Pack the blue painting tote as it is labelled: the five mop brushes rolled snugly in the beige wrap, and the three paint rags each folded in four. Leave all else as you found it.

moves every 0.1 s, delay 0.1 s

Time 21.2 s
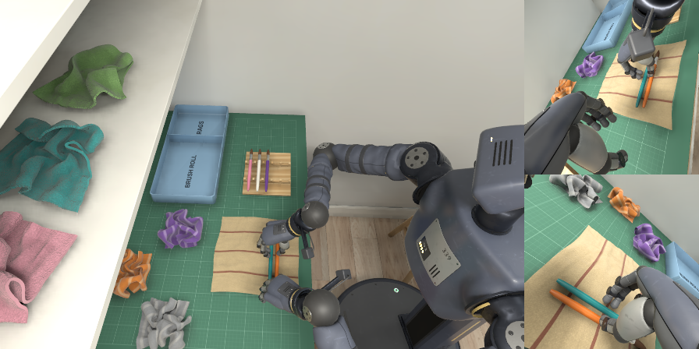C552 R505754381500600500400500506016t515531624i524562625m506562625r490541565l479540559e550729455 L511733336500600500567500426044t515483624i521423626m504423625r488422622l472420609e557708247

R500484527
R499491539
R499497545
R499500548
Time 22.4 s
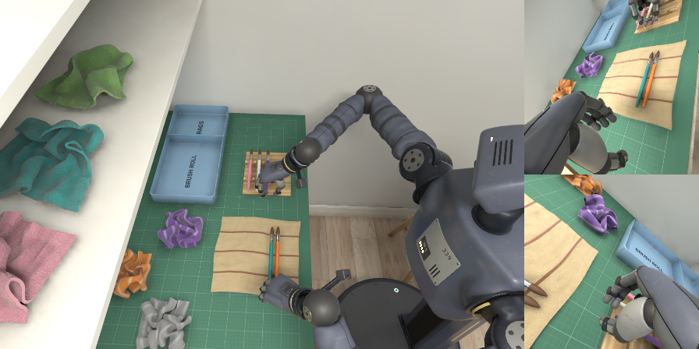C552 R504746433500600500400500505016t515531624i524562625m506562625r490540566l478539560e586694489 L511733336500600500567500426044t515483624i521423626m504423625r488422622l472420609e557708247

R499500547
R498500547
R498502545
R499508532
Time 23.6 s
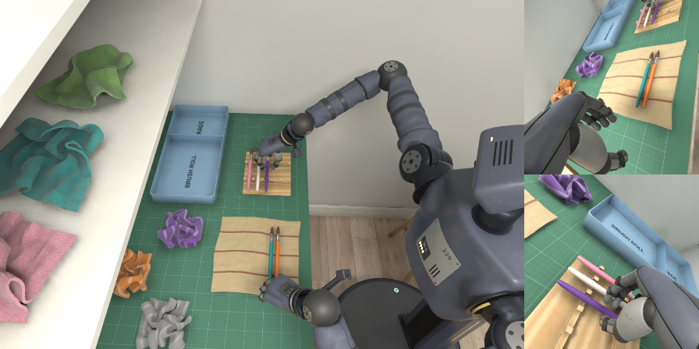C552 R503751463500600500400500505016t515531624i524562625m506562625r490540566l478539560e597675491 L511733336500600500567500426044t515483624i521423626m504423625r488422622l472420609e557708247

R499511500
R499510500
R500506500
R500502500
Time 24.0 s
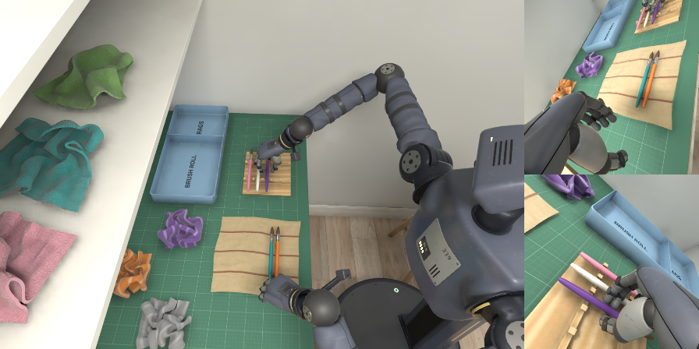C552 R502755463500600500400500505016t515531624i524563625m506562625r490540566l478539560e596677491 L511733336500600500567500426044t515483624i521423626m504423625r488422622l472420609e557708247

Rm500501501
hold
Rt500504500i500496500m500497501
Rt500505500i500495500m500496500
Ri500495500m500495500
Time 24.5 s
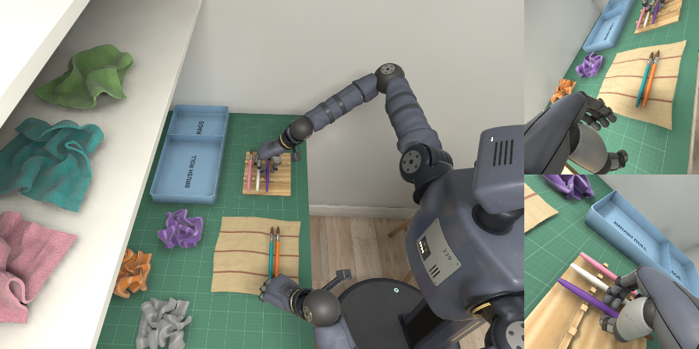C552 R502755463500600500400500505013t515532624i524561625m506561625r490540566l478539560e596677491 L511733336500600500567500426044t515483624i521423626m504423625r488422622l472420609e557708247

Rt500504500i500495500m500495500
Rt500501500i500499500m500499500
Rt501506498i499498499m500498498r500500499l501500499
Rt501511496i499496498m500496497r500500497l501500497
Rt501512496i499495498m499495497
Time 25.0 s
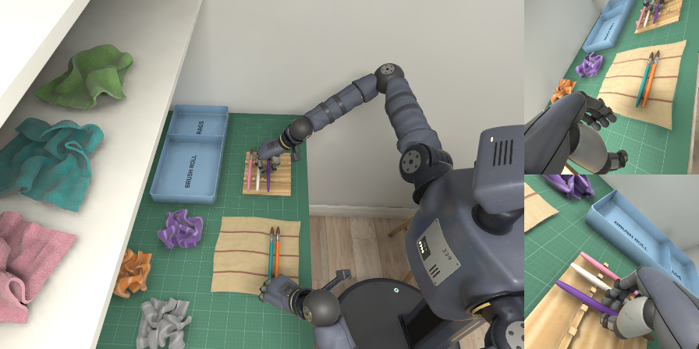C552 R502755463500600500400500505009t515534625i524558626m506558626r490540566l478539559e596677491 L511733336500600500567500426044t515483624i521423626m504423625r488422622l472420609e557708247

Rr500500497
Rm499494498r500500497l501501497
hold
Rr500500497
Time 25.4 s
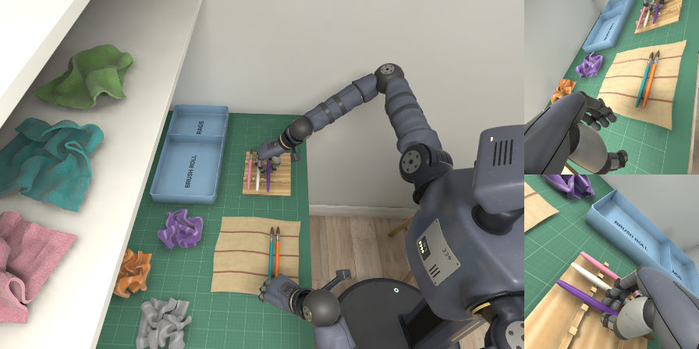C552 R502756463500600500400500505007t515535624i524558625m506558625r490540562l479539556e596677491 L511733336500600500567500426044t515483624i521423626m504423625r488422622l472420609e557708247

Ri499495498m500495498r500501497l500500498
R500499500
R500491500
R500482500r500501498l500501498
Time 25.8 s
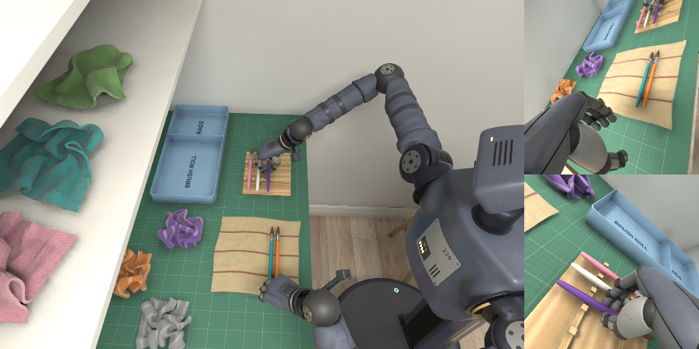C552 R502755463500600500400500505007t515535624i523557625m506558625r490541559l479540553e596677491 L511733336500600500567500426044t515483624i521423626m504423625r488422622l472420609e557708247

R501478496
R501479490
R501485475r500501499l500501499
R502493459
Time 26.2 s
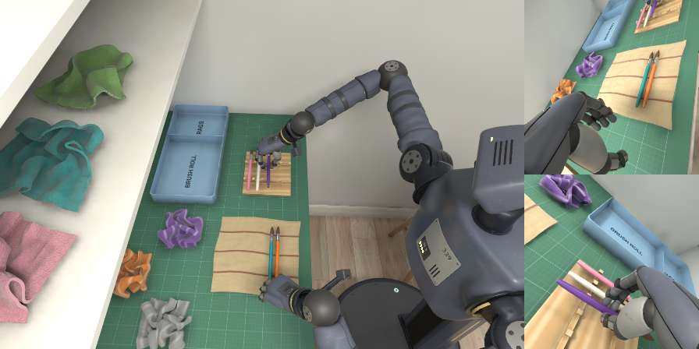C552 R503747461500600500400500505007t515535624i523557625m506558625r490541557l478541551e598674491 L511733336500600500567500426044t515483624i521423626m504423625r488422622l472420609e557708247

R502498451
R502499450r499501499
R503500450
R503500450
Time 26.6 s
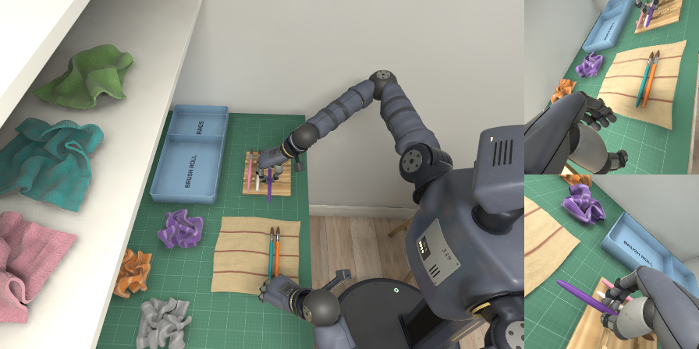C552 R503745442500600500400500505007t515535624i523557625m506558625r490542556l478541551e591686491 L511733336500600500567500426044t515483624i521423626m504423625r488422622l472420609e557708247

R502500450e465547484
R502500450e462543479
R502500450
R503500450
